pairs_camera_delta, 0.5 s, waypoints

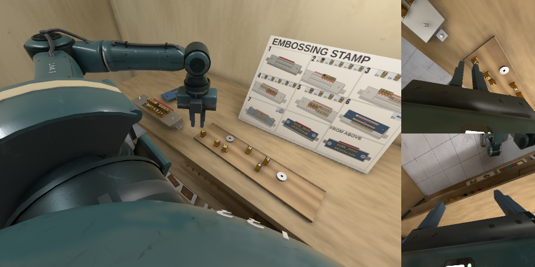R 438 299 -26, 0 68 73, -65 -55 52, 110. L -10 -35 546, -1 68 73, 100 7 -6, 19. Base. Head 49 47. Camera 443, 0 -68 -73

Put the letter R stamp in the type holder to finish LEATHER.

R: position x=+0 y=-1 z=+0 | L: position x=+85 y=+51 z=-32 rotation rx=-0.3 ry=+16.3 rz=+16.4 | base forward=+0 left=+0 turn_left=+0.0
